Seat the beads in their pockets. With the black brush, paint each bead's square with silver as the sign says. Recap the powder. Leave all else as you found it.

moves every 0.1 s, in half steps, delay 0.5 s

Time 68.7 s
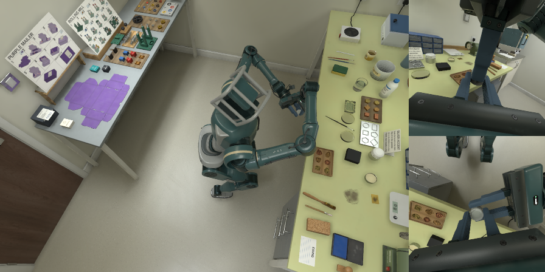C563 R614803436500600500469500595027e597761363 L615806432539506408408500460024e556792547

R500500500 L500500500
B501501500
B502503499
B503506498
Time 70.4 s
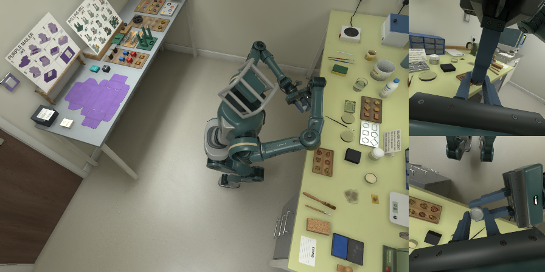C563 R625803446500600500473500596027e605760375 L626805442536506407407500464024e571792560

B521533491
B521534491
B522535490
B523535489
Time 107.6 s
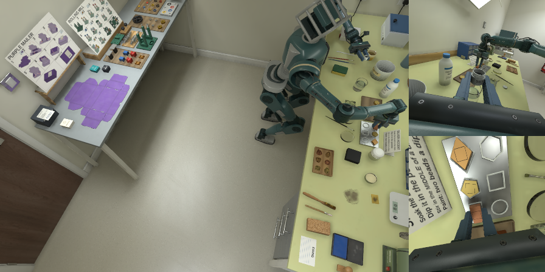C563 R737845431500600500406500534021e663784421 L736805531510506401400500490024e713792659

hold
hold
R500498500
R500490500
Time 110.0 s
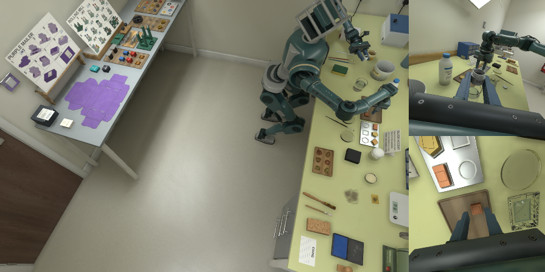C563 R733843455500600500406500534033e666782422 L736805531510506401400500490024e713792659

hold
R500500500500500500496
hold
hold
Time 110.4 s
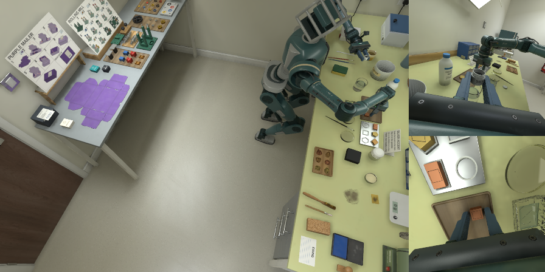C563 R733848455500600500406500533033e666784422 L736805531510506401400500490024e713792659

R500500500500500500496
hold
R500500500500500500496
hold
R500500500500500500496
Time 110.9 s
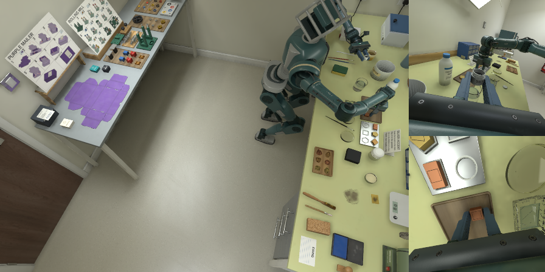C563 R733848455500600500406500533029e666784422 L736805531510506401400500490024e713792659

R500500500500500500505
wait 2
R500488500
R500476497
R496458489
R490446477
R480460448
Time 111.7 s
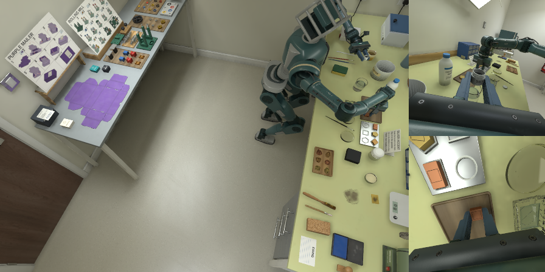C563 R733848455500600500406500533024e666784422 L736805531510506401400500490024e713792659

R470478422500502500500
R466490408e445494476
R466494408
R470496419
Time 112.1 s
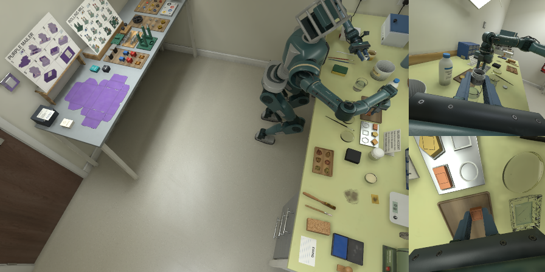C563 R732840452500600500406500533024e664781421 L736805531510506401400500490024e713792659

R474496430
R482496452
R488498470
R496500486
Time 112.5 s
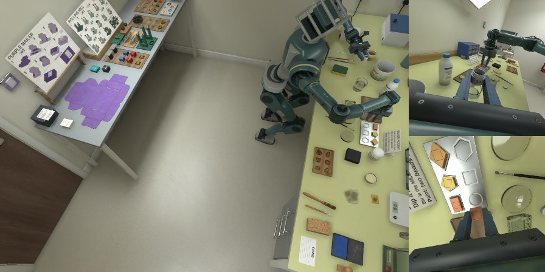C563 R726836434500600500406500534024e652780416 L736805531510506401400500490024e713791659

hold
hold
hold
hold
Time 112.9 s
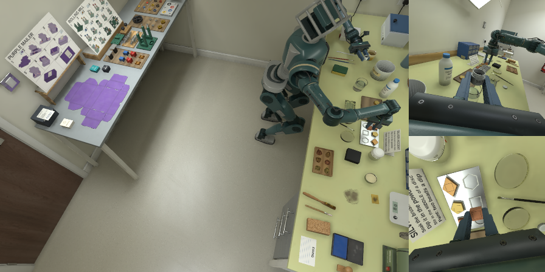C563 R721835423500600500406500534024e646781415 L736805531510506401400500490024e713792659

R500510500
R500524500
R501536498
R501538498
R501530498
R500522500
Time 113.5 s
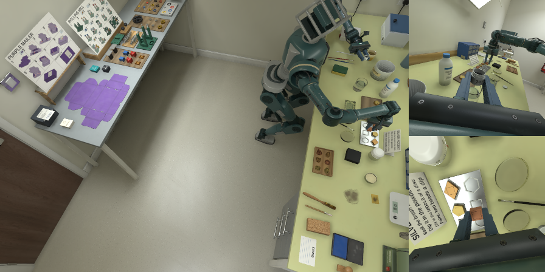C563 R721836422500600500406500534024e646782415 L736805531510506401400500490024e713792659

R500514500
R500510500
R500506500
hold
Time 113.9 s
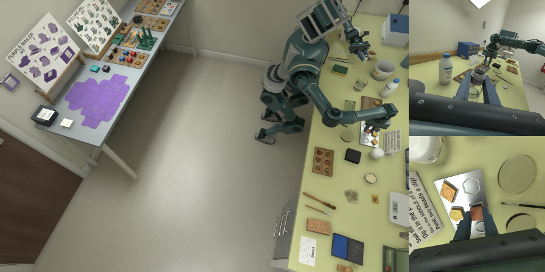C563 R721843422500600500406500534024e647784414 L736806531510506401400500490024e713792659

hold
R500502500500498500510
R500502500500498500507
R500502500500500500500
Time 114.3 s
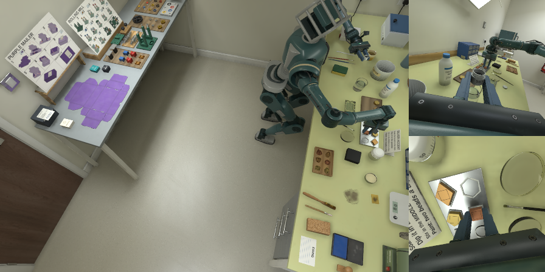C563 R721846422500600500406500534024e647785414 L736805531510506401400500490024e713792659

hold
R500492500
R500482500
R507474511500504500506
R520470529500510500500
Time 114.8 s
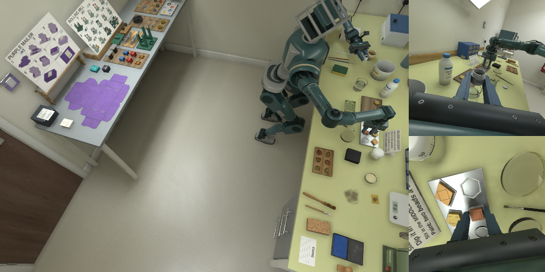C563 R721846422500600500406500533031e647785414 L736806531510506401400500490024e713792659

R538474551500518500500
R550486568500524500500e555484521
R556496581500526500500
R558500582500528500500
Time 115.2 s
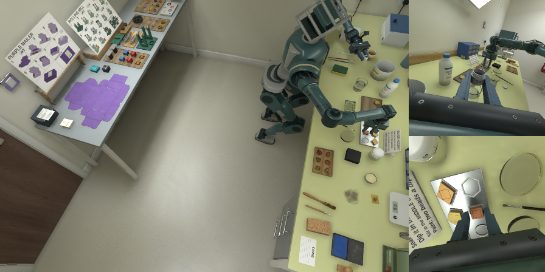C563 R722843423500600500406500534032e647784415 L736805531510506401400500490024e713792659

R559500580500528500500
R559500583501528498500
R554500579501528498500
R549500570500524500500
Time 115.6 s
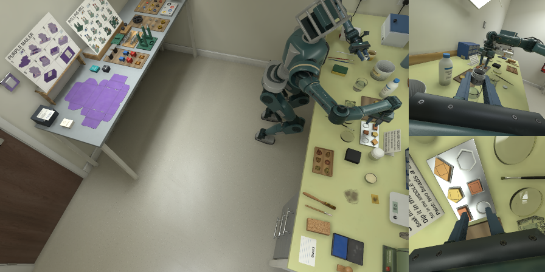C563 R732839437500600500413500549037e659781419 L736805531510506401400500490024e713792659

R539500554500518500500
R525500536501512498500
R513500518501506498500
R505500507
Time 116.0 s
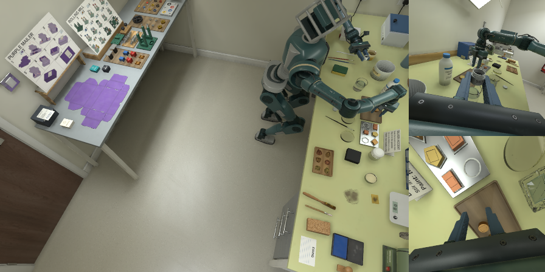C563 R744839455500600500426500567037e674781428 L736805531510506401400500490024e713792659

R502500501500500500500
hold
hold
R500510500
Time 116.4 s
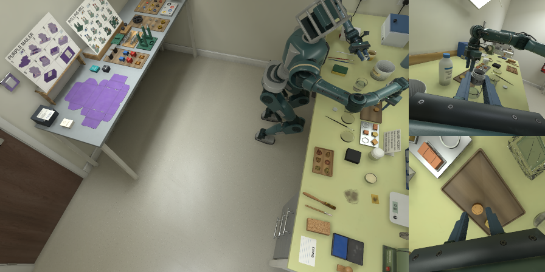C563 R751839463500600500433500574037e681781434 L736805531510506401400500490024e713792659

R500520500
R500530500
R500530500
R500526500
R500522500
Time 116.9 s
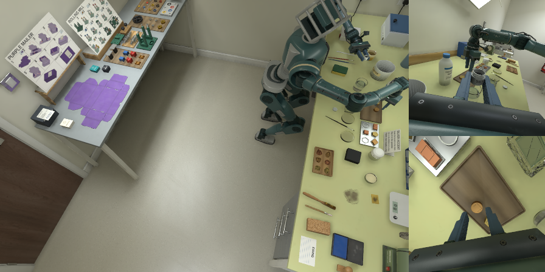C563 R751840463500600500433500574037e681781434 L736805531510506401400500490024e713792659

Re502498501
hold
hold
R500500500500500500496
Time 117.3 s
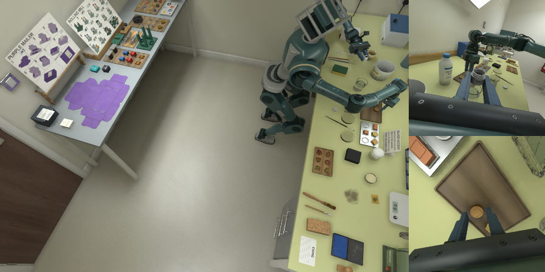C563 R751846463500600500433500574037e682784434 L736805531510506401400500490024e713792659

hold
R500500500500500500496
hold
R500500500500500500496
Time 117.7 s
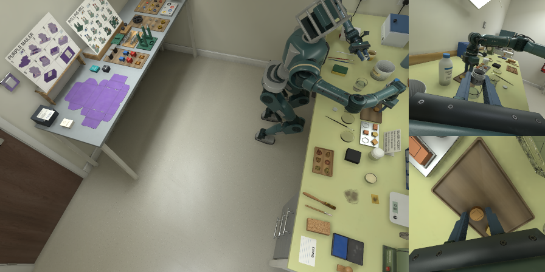C563 R751848464500600500433500574037e682784434 L736805531510506401400500490024e713791659

hold
R500500500500500500496
R500500500500500500505
hold
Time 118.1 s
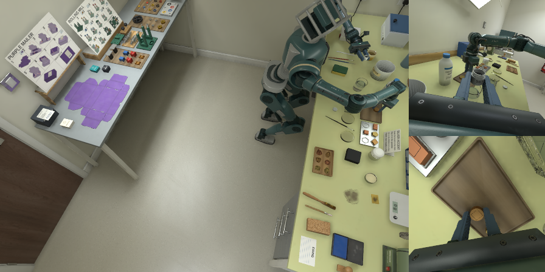C563 R751848464500600500433500574029e682784434 L736805531510506401400500490024e713792659

hold
R500490500
R498474499
R490454490
R479444475
R459458452
R441480433
R433494424
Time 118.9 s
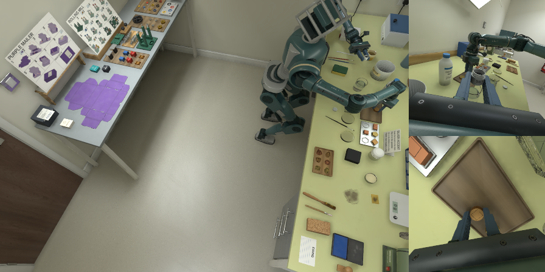C563 R751846464500600500433500574028e682783434 L736806531510506401400500490024e713792659

R433496426
R438494430
R446496439
R462498457
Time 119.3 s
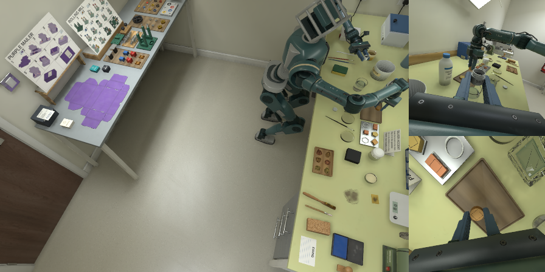C563 R744837456500600500433500574028e672779427 L736806531510506401400500490024e713791659

R477498474
R490498487
hold
hold
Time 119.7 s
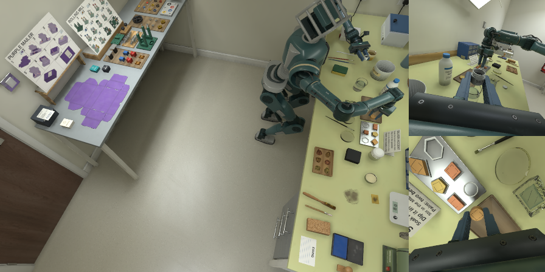C563 R730835440500600500433500574028e656780418 L736805531510506401400500490024e713791659

R500512500
R500524500e500502500
R500534500e500502500
R502538501e503512500
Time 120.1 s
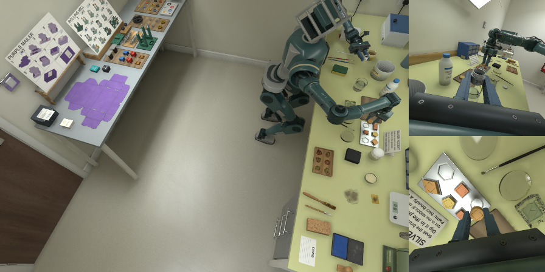C563 R726835435500600500433500574028e653781417 L736805531510506401400500490024e713792659

R502532501e503512500
R502520501
R500514500
R500510500
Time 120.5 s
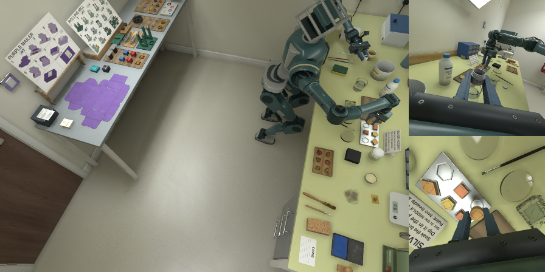C563 R726839435500600500433500574028e653781417 L736805531510506401400500490024e713792659

R500504500
R500502500
hold
hold
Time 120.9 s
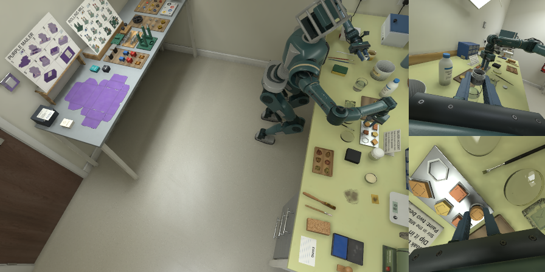C563 R726845435500600500433500574028e653783417 L736805531510506401400500490024e713791659

R500502500500500500510
R500502500500500500507
hold
hold
R500494500
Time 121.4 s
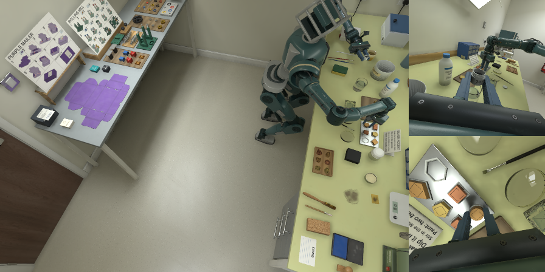C563 R726846435500600500433500574028e653783417 L736805531510506401400500490024e713791659

R500482500
R507472511500504500500
R520470529500512500503
R536476552500520500500
R552488570500526500500
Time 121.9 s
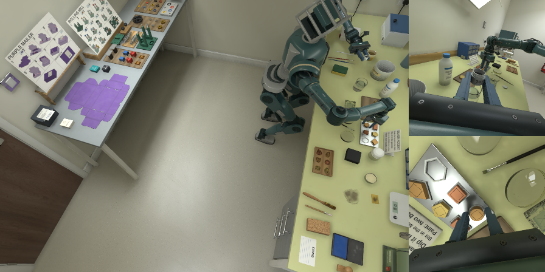C563 R726846435500600500433500574035e653783417 L736806531510506401400500490024e713792659

R559496580500530500500
R559500583500532500500
R558500582500532500500
R558502582501532498500e569492555
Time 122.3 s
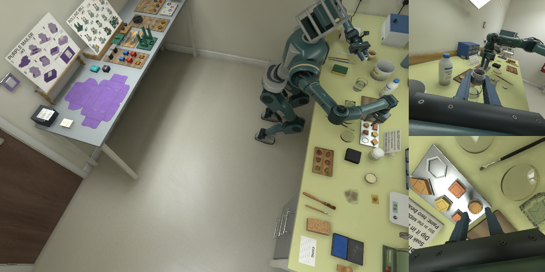C563 R729840439500600500437500578038e658781419 L736805531510506401400500490024e713792659

R556500578500530497500
R550500568500526497500
R537500553500520500500
R525500536500514500500
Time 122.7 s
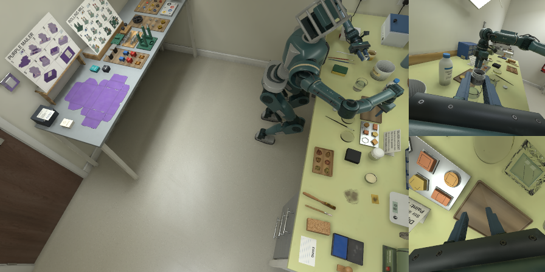C563 R741839457499600500456500590038e675780428 L736805531510506401400500490024e713792659

R515500520501508498500
hold
R500500500500500500500
hold
